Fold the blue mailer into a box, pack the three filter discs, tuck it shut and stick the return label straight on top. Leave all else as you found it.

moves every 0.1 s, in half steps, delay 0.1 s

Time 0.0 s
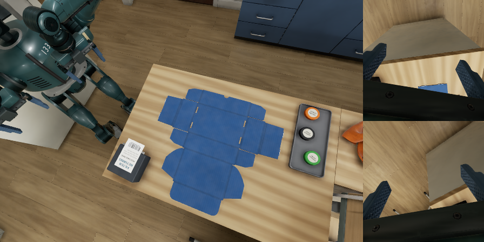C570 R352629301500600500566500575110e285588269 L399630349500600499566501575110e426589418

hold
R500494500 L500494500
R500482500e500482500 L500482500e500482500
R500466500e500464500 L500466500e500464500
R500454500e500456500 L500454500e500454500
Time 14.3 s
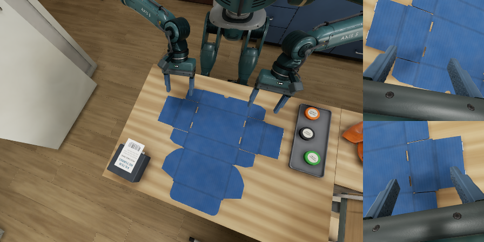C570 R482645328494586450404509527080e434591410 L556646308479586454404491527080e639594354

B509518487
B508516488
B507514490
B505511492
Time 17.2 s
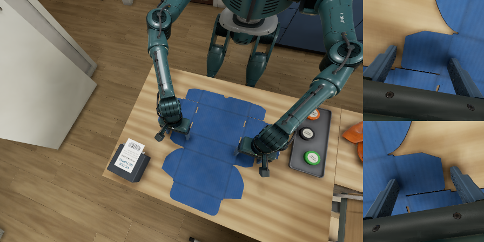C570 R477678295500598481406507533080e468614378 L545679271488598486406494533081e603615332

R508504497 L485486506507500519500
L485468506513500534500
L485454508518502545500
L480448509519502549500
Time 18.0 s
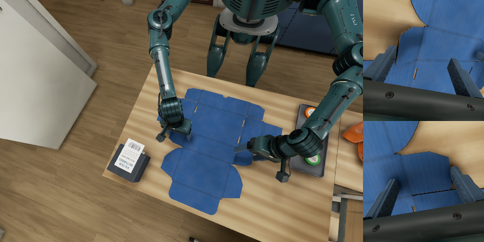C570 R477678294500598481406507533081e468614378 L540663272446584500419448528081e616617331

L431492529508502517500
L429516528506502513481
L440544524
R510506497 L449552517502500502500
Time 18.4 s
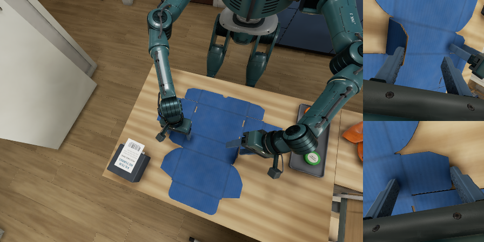C570 R477678294501598481406507533080e468614378 L528661277439579504424440527056e610619331

L460552514497500495500
L470558512495500489500
L485548506495500489500
L500526500495500489500
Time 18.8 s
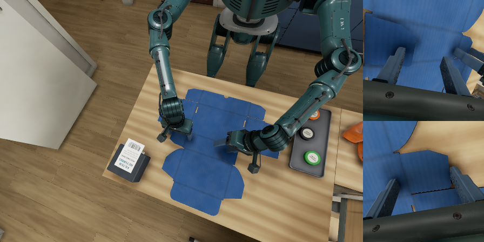C570 R479678294501598481406507533080e469614378 L520671279442581502422443528056e604622332

L524496489494500483500
L551476479492500471500e506456499
L571490472484500455500e496450497
L568522475480500445500e475464505
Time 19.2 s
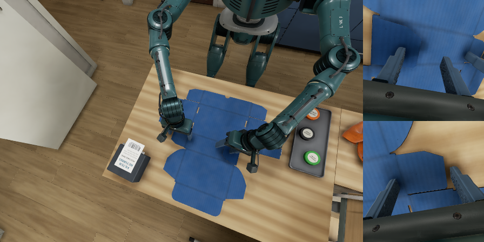C570 R479678294501598481406507533080e468614378 L525671278454589498415456530056e603618332

R508506497 L538548485481500449500
R515506496 L503550496486500460500
R519506495 L485534504491500477500
R519502495499500494500 L483514506
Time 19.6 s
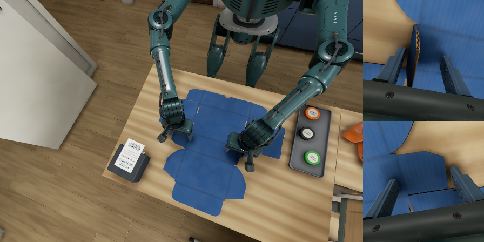C570 R479678294501598481406507533080e469614378 L534678275488598486406493533056e594615334

R515488494495500481500 L489508505
R515468496489500466500
R517454494484500455500
R521448493483498451500e455504532
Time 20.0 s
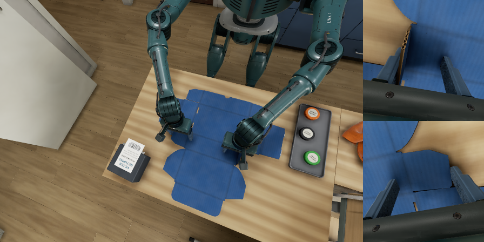C570 R480675293511597478407518533081e466614379 L533679275492598484406498533056e591615335

R527448492483498451500e464504529
R534450489482500455500
R547462484487500466500
R557474480493498477485
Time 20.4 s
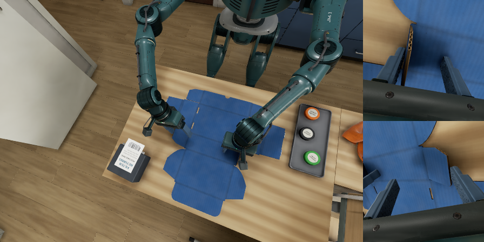C570 R482664293540586467418549529081e457615385 L533679275492598484406498533056e590615335

R568492477495498481500
R570514476496498485478
R564544479
R553556481500500498500
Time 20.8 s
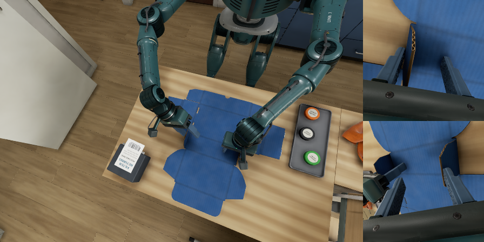C570 R493658289549579464424560527056e460616383 L533679275492598484406498533057e590615335

R540554486501500506500
R528560490503500510500
R513548494503500510500e522508485
R502530498503500508500e513498492
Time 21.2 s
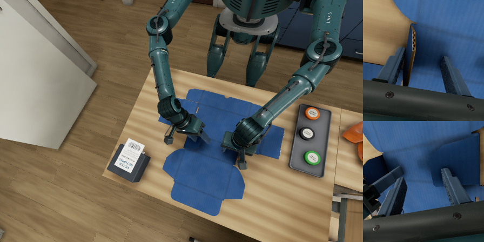C570 R502671286547581465422557527055e467621379 L532679275492598484406497533056e590615335

hold
hold
hold
R470488510505500509500 L506484499508500515500
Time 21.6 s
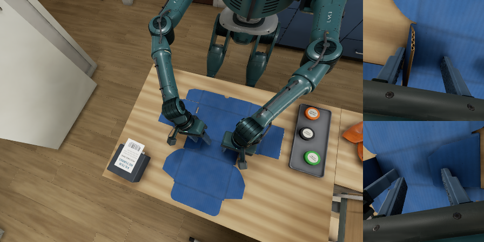C570 R503672286543583466420553528054e469620378 L532679275491598484406497533056e590615335

R441462520507500519500 L515456496514500530500
R424452526509500525500 L521430491514500540500
R431464533510500528503 L520428503514502540503
R470482554509500520500e462460529 L523454536511502522500e586482490
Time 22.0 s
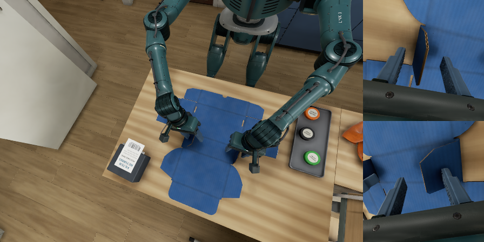C570 R491666290531591471413539531055e464612381 L535669274470595492409474532056e607613331

R515494581510498512521e445464545 L528484577506502501521e585474498
R520502602511498508500e442472552 L545500593504502488500e587474502
R505506608513498510500e446474555 L567506584504502484500
R497508609515498510500 L574512579506502483500
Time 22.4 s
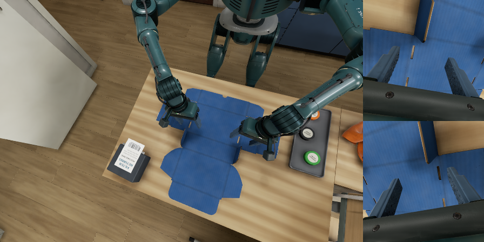C570 R491664305523595477410530532076e455607388 L541665287468595496410471532077e621609331

R499508609517498510500 L571510581507502481500
R503506607517498510500 L567508584505502480500
R507508606515498510500e474482541 L565510584505502480500e550482515
R507530590515498510500 L554532572505502480500
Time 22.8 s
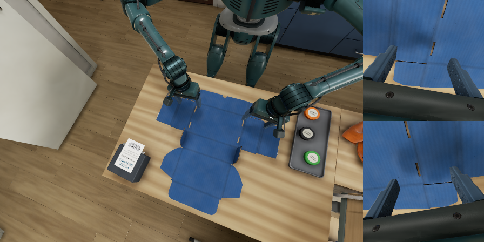C570 R491666328515598487408519533079e445603399 L556667305480598500407481533080e635606334

R505554565515498510500 L539556554505502482500
R503562535511498506500 L520564529504500488500
R505552511 L507554509
R504530501 L500530502500500498500
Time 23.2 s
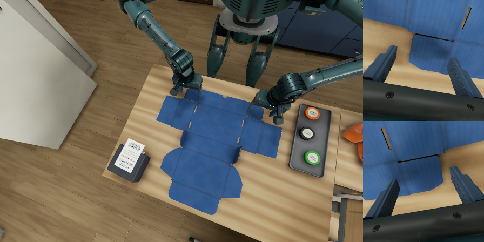C570 R492676343508600496406509533079e443604403 L564676317491600503406491533080e640607335

L498512500
hold
hold
R517508494 L481508507
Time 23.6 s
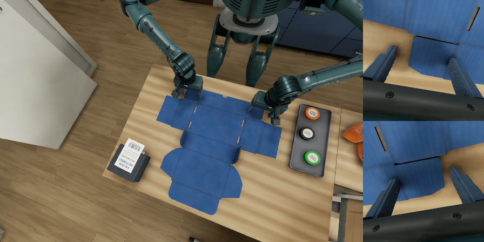C570 R492678343507600497406508533079e443606402 L564679317493600502406493533080e639608335

R530506490 L464506515
R532504490501498496500e515496482 L466504515e479498493
R523502493499498494500
R517486494495500481500
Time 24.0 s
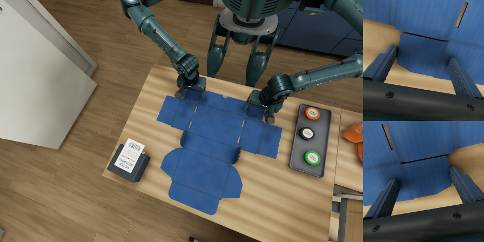C570 R495679342506600498406507533080e446605399 L560679319494600502406494533081e635608334

R517468494489500464500 L492504503
R517452494482498453500
R521446493481498449500 L492504503
R528446490481498449500
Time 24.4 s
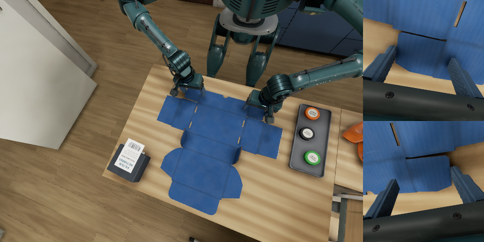C570 R495673342524597492409525533081e440607406 L560679319494600502406494533081e634607334

R536450487482498453500
R549460483487498464500e494512511
R561474480491498475485e506502487
R570494478493498481500
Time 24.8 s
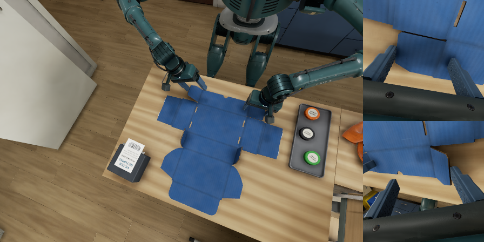C570 R499661340549585482420553529080e435610415 L560679319494600502406494533081e635608334

R570516478496498483481
R559544480
R553550481501498496500
R540554486501500504500
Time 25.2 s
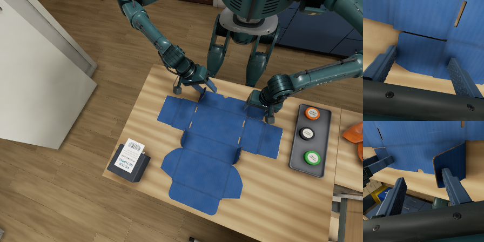C570 R514664335557580480424560527056e440613405 L560679319494600502406494533081e635608334

R528558490503500508500e523506463
R513548496503500510500
R502528498503500508500
R500524498
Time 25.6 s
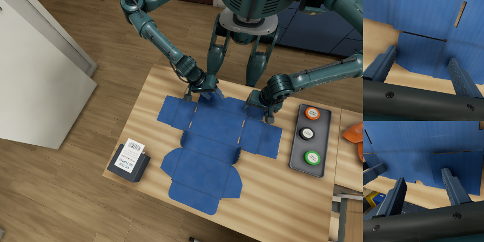C570 R519672334551584481421554528055e444612400 L560679319494600502406493533081e634607334

R498522500502500500500
hold
hold
hold
R496516501502500500500
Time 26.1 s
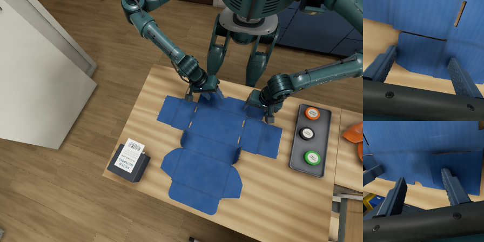C570 R519673334550585482420553528055e444612400 L560679319493600502406493533081e634608334

R473494508505500511500
R445476518510500526500
R428490524516500545500
R430522524520500555500e528452472
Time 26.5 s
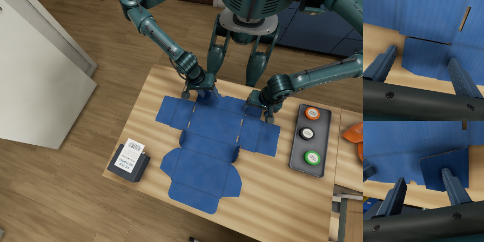C570 R511670336538592487414540531056e444609400 L560679319494600502406493533080e634607334

R460546512519500551500 L489504505
R492548499512500540500 L483504506
R511532493507498523500 L481506507
R515512494 L483502508503500507500
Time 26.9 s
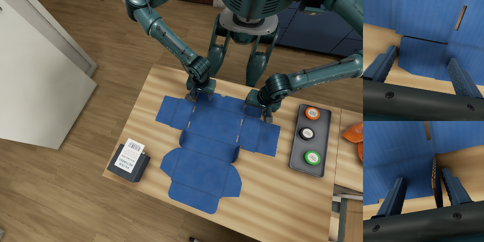C570 R505679338505600498406505533056e452602392 L558679320494600502406493533081e633608333

R512508498 L485486506507500519500
L487468504513502534500
L485452506518502545500
R508508497500500498500 L481448507519502549500
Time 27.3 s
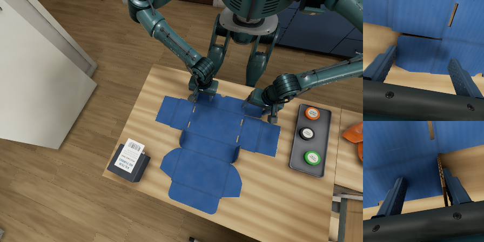C570 R506679338503600499406503533056e454602390 L558675320480598507408478532082e638609335

L474448510517502549500e555516522
L466452511516500547500
L455460518513502536500
L445474520511502524485
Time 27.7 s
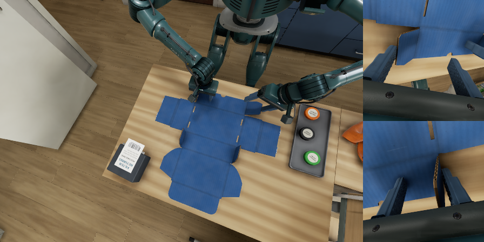C570 R506679338502600499406503533056e454602389 L554662321450585516420447528081e651612340

L436492525510502518500
L434514525508502515481
L442542524505502509500
L449554519502500502500e460516484
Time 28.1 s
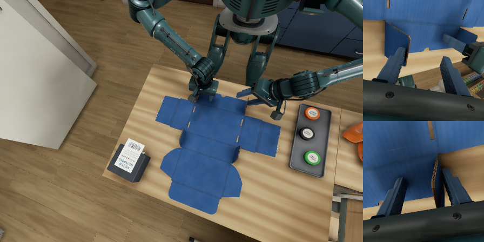C570 R506679338503600499406503533056e454602389 L543661325444580520424440527056e646613337

R504508501 L460554514499500496500e456506484
L470558510497500490500
L486548502495500489500
L498530500497500492500
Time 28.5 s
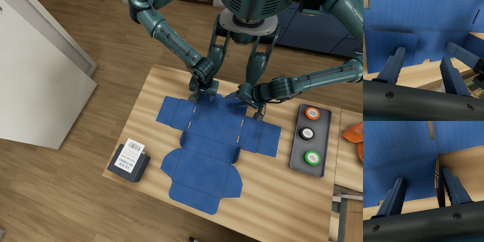C570 R506679338503600498406504533056e455603389 L535672328448583519421445527055e637616334

L500522498499500496500
L500520498
hold
hold
R495482505496500485500e474492527 L528488488497500492500
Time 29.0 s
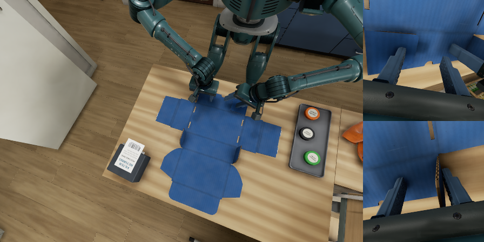C570 R506679338503600498406503533056e455603389 L535673328450585517420447528055e635615333

R485456508490500468500 L558462476495500481500
R479432505486500460500 L573452472491500477500
R484430502487500462500 L572466476491498475536
R485454476491500480500 L547478480497482481500
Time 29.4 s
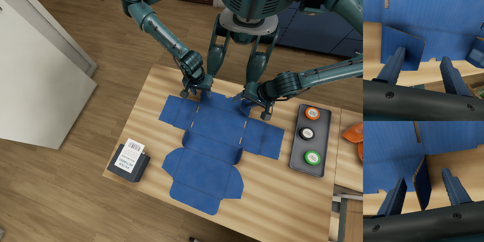C570 R504671339521597492408523532056e445603400 L545667324461591514414458530056e639609335

R487482448494500501526 L518482488503460490500
R497496433495502518500e539482451 L505482497509436493500e505472505
R506500432494502525500e551474441 L502482498511418493500e503468507
R519504438494502527500e559476438 L502482498511410493500e499468506
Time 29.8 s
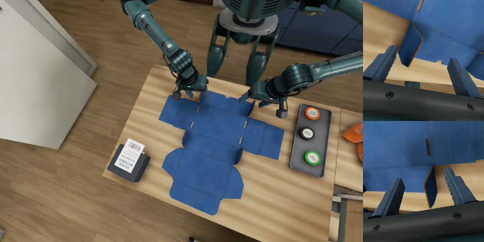C570 R502664330525596487409528531068e446602398 L551663322467594506406467503085e642604336

R532508444492504527500 L502484498513408494500e493466505
R538516447492504527500 L502482498513408494500
R537526453492502527500 L506484499513408494500
R525544469495502522500 L512494500513406494500
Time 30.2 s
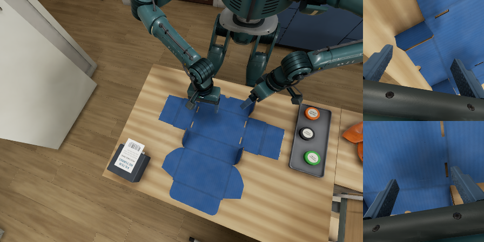C570 R508666317505598482406511532082e460598385 L552659322472596494424474441092e641597337

R512554488496502516500 L514502502513412494500e484476502
R503538496 L508502503507446495500e488482500
hold
R500500500
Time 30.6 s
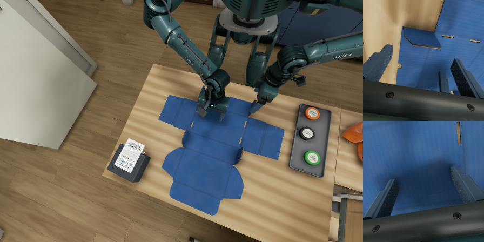C570 R511675313493598479406500533082e469601379 L554658322481597488469482407092e638592338

L500502500502500500500
hold
hold
R510510497500502500500 L503526494500502500500
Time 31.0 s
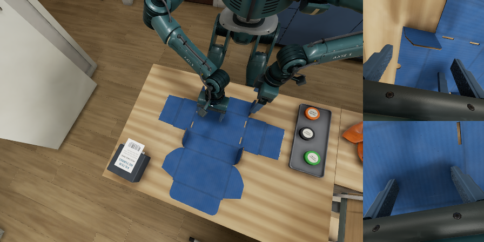C570 R511675313493597479406500533082e469601379 L554658322481598488470483406092e638592338

R519520497 L505552491500504500500
R514528498500502500500 L506558489
R504528501 L501546490
R500526502 L494522487496500501500
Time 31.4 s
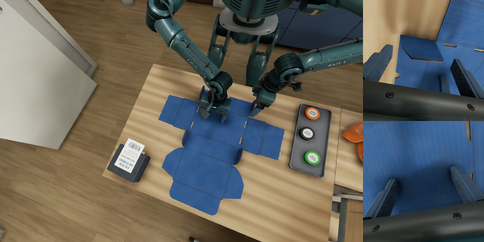C570 R514678312493597479406500534082e470602378 L555667320481598489468483407092e638597336

L491498479493500503500
R500526502 L490478472
L488466468e490482503
Re507508495 L484464459
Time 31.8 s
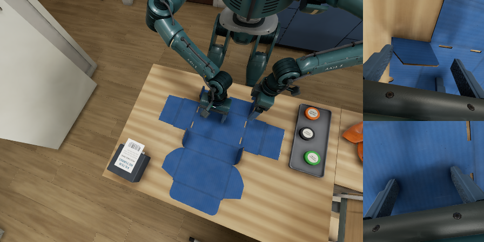C570 R514678312493597478406501535082e470603378 L554667317480597486468480407092e637598336

L481468449
L478476442
L476486440496498501500
L478502440
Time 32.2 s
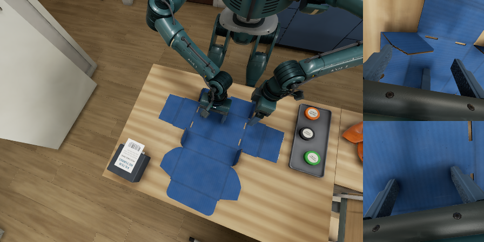C570 R514678312493597477407501536082e471602378 L551660309480597487468481407093e632595335

L480514443496500501500
L483524449
L488530460
L491530475
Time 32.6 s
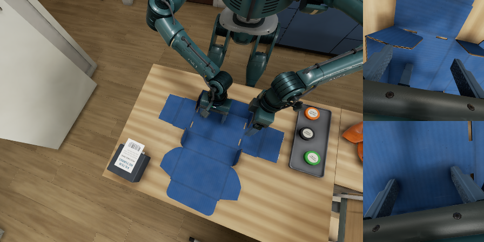C570 R514678312492597477407501536082e471602378 L547657298480597487469481407091e626597334

L496524485496502499460
L499502492494510499460e500490502
L498478488490524497460
R495526507 L486468468481552493460
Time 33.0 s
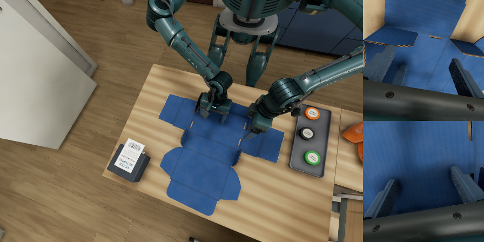C570 R514678312492597477407501536082e471602378 L546658296481597487466481408082e624597333

R486526510 L476480452473578488463
R480526511 L472498443470590486500e466510495
R476526513 L470504443470592486500e464514495
R472526514 L468510441470594484500e462520497
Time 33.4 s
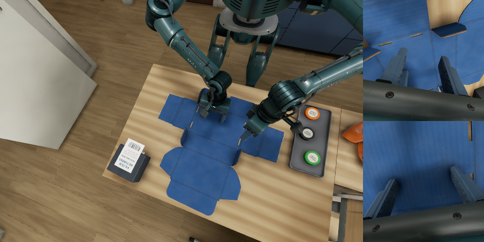C570 R513678313493597477406501535082e470602378 L542653287480596480424472441046e619597333

R472526512 L468512441470594484500e460524496
R479526509 L472520443470594484500e464528497
L477526450472588486500e472530498
R487526506 L486520470483554492500
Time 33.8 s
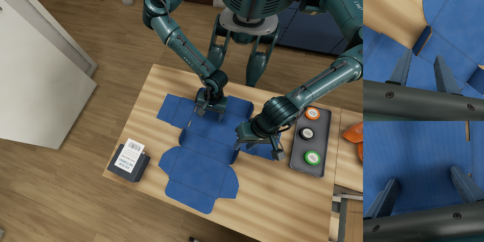C570 R510678314493597477406501534082e467602380 L536656275475594475403477510036e610602332

L493508489492520497500
hold
hold
hold
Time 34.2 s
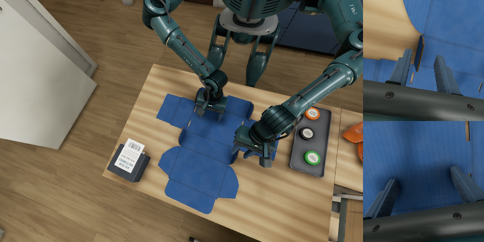C570 R510678314493597477406501534082e467602380 L535658271473592473408483535036e608605332

hold
L497502495
L497504495
hold
hold
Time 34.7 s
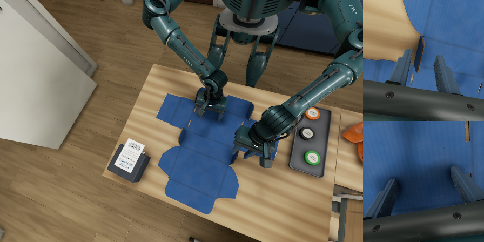C570 R510678314493597477406501534082e467602380 L535658270473592473408483535036e608605332

hold
L493522491502502500500
L492540485502504500492
L492546487500504500500
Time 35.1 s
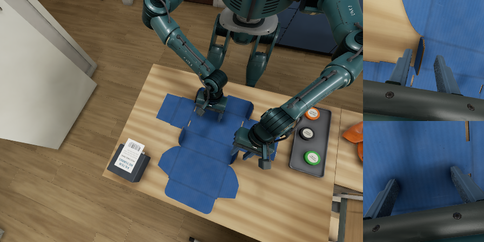C570 R510678314493597477406501534082e467602380 L534661270472593474408482535035e607606332

L495538491498502500470
L497524495
L498510498
hold
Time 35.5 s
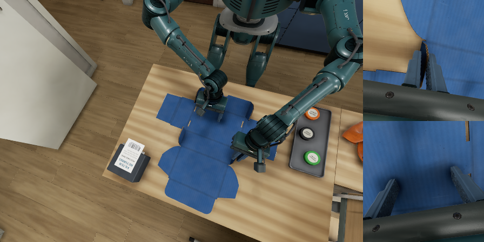C570 R510678314493597477406501534082e467602380 L533667268472592474409482537005e605611332

hold
R489526505
L497500504
L504494513501506504500
L512486526501512510500
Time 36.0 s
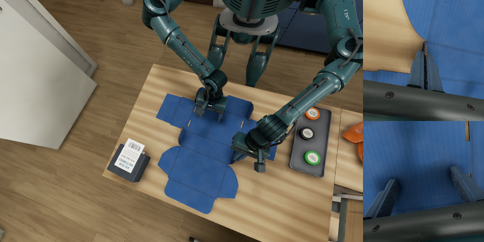C570 R510678314493597478406501534082e467602380 L534667268472592473409483537002e605611332

L518480541501520510500
L521482551499528506500e569486500
L520490557498532502500e562486503
L522500560495534495500
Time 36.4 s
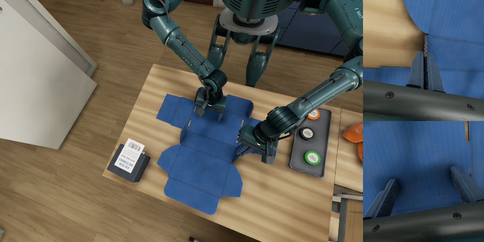C570 R510678315494597478406501533082e467602380 L538665273464589471413479545003e619609331

L522514562492530489500
L520526561489524480500
L516540555490518474500
L516548547494512473500
